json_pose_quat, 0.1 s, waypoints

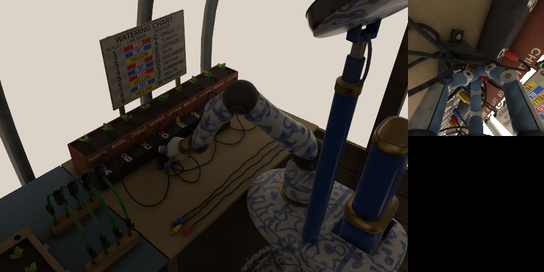R 584 166 63, 78 -4 -62, 61 -18 77, 1, tips 0 -2 142, 10 3 146, -11 6 145. Base. Camera -322 887 1037, 55 -57 -62, -73 -68 -1
{"arm": {"position": [0.584, 0.166, 0.063], "rotation": [0.292, 0.699, 0.569, 0.320], "gripper": 0.001, "thumb": [0.000, -0.002, 0.142], "index": [0.010, 0.003, 0.146], "middle": [-0.011, 0.006, 0.145]}, "base": [0.000, 0.000, 0.000]}

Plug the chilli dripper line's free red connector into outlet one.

{"arm": {"position": [0.584, 0.166, 0.056], "rotation": [0.290, 0.699, 0.570, 0.318], "thumb": [0.000, 0.004, 0.138], "index": [-0.009, -0.006, 0.133], "middle": [0.007, -0.004, 0.133]}}
